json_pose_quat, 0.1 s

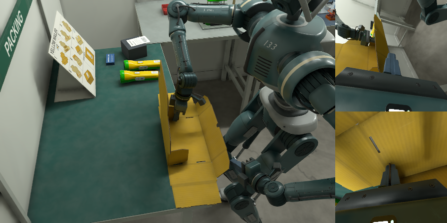R 399 -82 817, 22 -5 -98, 23 97 0, 2. L 239 213 834, 29 -90 -32, -10 30 -95, 0. Base. Camera 604 864 1737, -13 -73 -67, -98 18 -1
{"right": {"position": [0.399, -0.082, 0.817], "rotation": [0.111, 0.114, 0.987, -0.010], "gripper": 0.002}, "left": {"position": [0.239, 0.213, 0.834], "rotation": [0.090, -0.129, 0.801, -0.578], "gripper": 0.000}, "base": [0.000, 0.000, 0.000]}

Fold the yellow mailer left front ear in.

{"right": {"position": [0.397, -0.083, 0.800], "rotation": [0.100, 0.117, 0.988, -0.011], "gripper": 0.000}, "left": {"position": [0.255, 0.231, 0.830], "rotation": [0.045, -0.071, 0.828, -0.554]}}
